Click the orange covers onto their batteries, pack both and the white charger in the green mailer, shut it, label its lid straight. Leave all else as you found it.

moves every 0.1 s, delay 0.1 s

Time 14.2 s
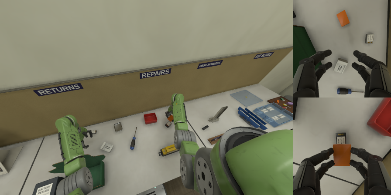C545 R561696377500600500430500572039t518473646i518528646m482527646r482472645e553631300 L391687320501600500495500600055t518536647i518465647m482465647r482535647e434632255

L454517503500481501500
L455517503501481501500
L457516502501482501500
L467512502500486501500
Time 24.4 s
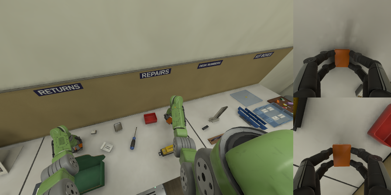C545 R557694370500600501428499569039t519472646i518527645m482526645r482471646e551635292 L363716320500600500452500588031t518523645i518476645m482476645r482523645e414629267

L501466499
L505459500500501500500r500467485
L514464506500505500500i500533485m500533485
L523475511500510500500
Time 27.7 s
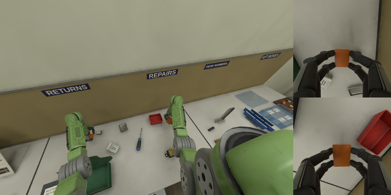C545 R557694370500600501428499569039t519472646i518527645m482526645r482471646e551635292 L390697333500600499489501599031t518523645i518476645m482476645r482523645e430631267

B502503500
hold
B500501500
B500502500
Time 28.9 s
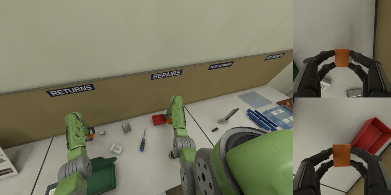C545 R557694369500600501428499569039t519472646i518527645m482526645r482471646e552635292 L390697333500600499489501599031t518523645i518476645m482476645r482523645e430631267

hold
hold
hold
hold
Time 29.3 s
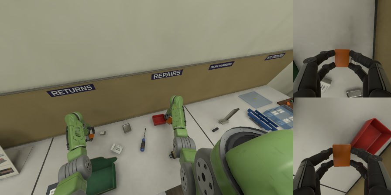C545 R557694370500600501428499569039t519472646i518527645m482526645r482471646e551635292 L390697333500600500489500599031t518523645i518476645m482476645r482523645e429631267

hold
hold
hold
hold
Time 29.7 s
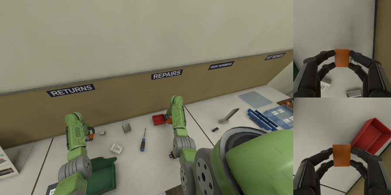C545 R557694370500600501428499569039t519472646i518527645m482526645r482471646e551635292 L390697333500600499489501599031t518523645i518476645m482476645r482523645e429631267

hold
R493494494 L508499504
R485489488500499500500 L517499511
R476484482 L525499518
R470480478500498500500 L531499522
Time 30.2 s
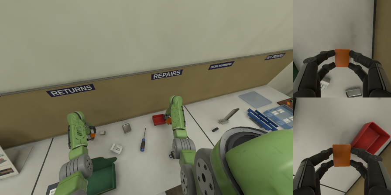C545 R555692368500600501428499569039t519472646i518527645m482526645r482471646e549635290 L392697335500600499489501599031t518523645i518476645m482476645r482523645e430631268

R466478475 L533498524
R465477474499498500500 L532498523
R464477474499498500500 L524498516
R464477474499498501500 L515499510
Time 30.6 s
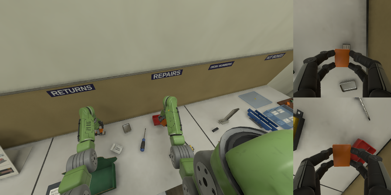C545 R542684359500600501426499568039t519472646i518527645m482526645r482471646e546635281 L405697345500600499489501599031t518523645i518476645m482476645r482523645e434629274

R464477473499498501500 L508499505
R464477474499498500500 L504499502501500499500
R465478475499498500500 L503499500
R468479477499498501500r500530490e495484491 L501499500501500500500e500501501
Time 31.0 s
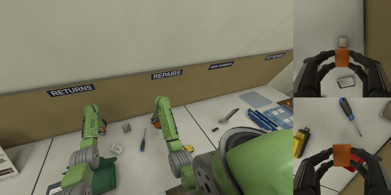C545 R525673347500600501424500565039t519472646i518527645m482526645r482471646e542633274 L411697349500600499489501599031t518523645i518476645m482476645r482523645e436628277

R476484482499498501500e498489496 Le500499501
R484489487 L501499499
R492495493
hold
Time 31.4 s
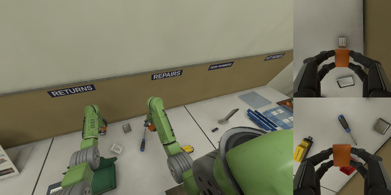C545 R514667339500600500422500563039t519472646i518527645m482526645r482471646e541630271 L411697350500600500489500599031t518523645i518476645m482476645r482523645e436629277

R500499499
L500499499
hold
hold
hold
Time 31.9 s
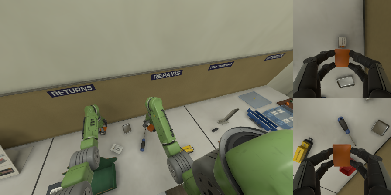C545 R513667339500600500422500563039t519472646i518527645m482526645r482471646e541629271 L411697350500600500489500599031t518523645i518476645m482476645r482523645e436629276

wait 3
L494506497503501498500
L487514495506501497500
L483520494508501496500
L483521494509501495500
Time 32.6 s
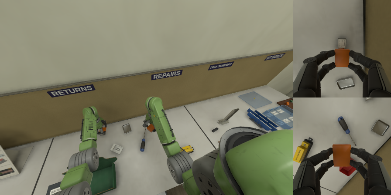C545 R513667339499600500422500563039t519472646i518527645m482526645r482471646e541629271 L408700349502600504489496599031t518523645i518476645m482476645r482523645e434630274

L488519495
L494515497503500499500
L498511499
L501509499
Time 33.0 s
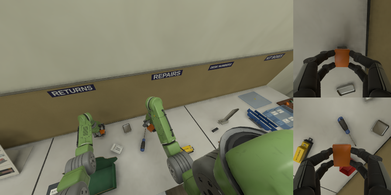C545 R513667339500600500422500563039t519472646i518527645m482526645r482471646e541630271 L403709348507599512490488599031t518523645i518476645m482476645r482523645e432633272

Re501490498 L501506500e500501502
L501503500
L502500500
L503499501
